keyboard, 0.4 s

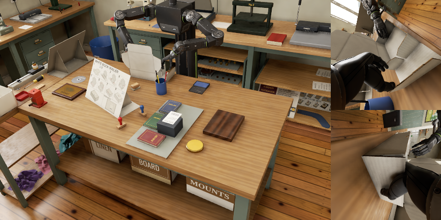R -332 1129 2172, -33 75 -57, 89 4 -46, 5, tips 8 25 103, 18 43 104, 4 43 104, -11 48 101, -22 43 91. L -70 1054 2024, -16 92 -34, 94 4 -35, 40, tips 13 -13 104, 18 -65 105, 4 -65 105, -11 -66 102, -23 -67 92. Base. Camera 1155, -4 58 81, 100 7 0

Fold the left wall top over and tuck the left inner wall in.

R> x5 L> d1 f40 s9 i3 q2 l2
